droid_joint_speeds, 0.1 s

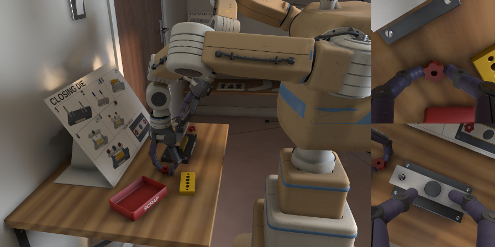R joints 117 -3 -113 109 -60 -14 -89, 419 -14 898, 47 18 -87, 35 -94 0, 40, tips 0 -28 146, 0 28 146. L joints 101 5 -121 75 -63 16 138, 445 137 796, 0 0 -100, -91 41 0, 26, tips 0 23 146, 0 -20 146. Torso joints 436. Base. Camera 211 862 1301, 20 -88 -43, -98 -20 -4

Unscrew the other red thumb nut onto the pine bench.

[-0.19, -0.06, -0.14, -0.18, 0.12, -0.13, -0.15, 0.68, 0.000, 0.000, 0.000, 0.000, 0.000, 0.000, 0.03, 0.00, 0.02, 0.03, -0.03, 0.01, 0.02, 0.72, 0.000, 0.051, 0.002, 0.000, -0.053, 0.001, 0.000, 0.000, 0.000, 0.00]
